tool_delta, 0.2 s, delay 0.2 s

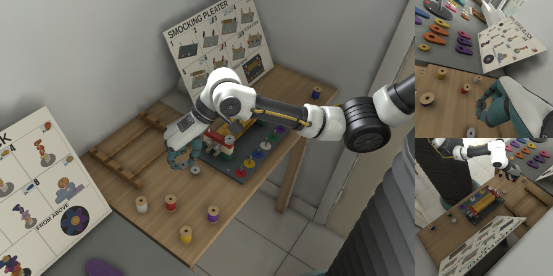R -36 690 590, 0 100 -1, -92 0 -40, 11, tips 15 29 124, 15 65 125, 7 45 62, -10 42 56, -22 41 51. Base. Camera 789, 2 71 70, 100 -3 0

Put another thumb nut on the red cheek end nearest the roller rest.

R498502502500500500489t501517495i502484495m500500500r500500500l501500501 B481512469
